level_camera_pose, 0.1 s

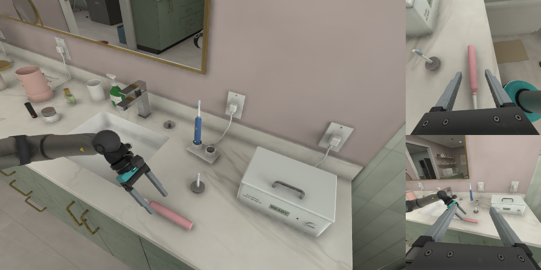R -67 331 32, 18 15 97, 96 17 -21, 80. L -107 590 343, 57 76 -31, -46 -1 -89, 56. Camera 651, 4 67 74, 100 -5 0
R483583258518515597596517479080 L473647336557576469454499411056

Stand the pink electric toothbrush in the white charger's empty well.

L476650335557576469454499411056
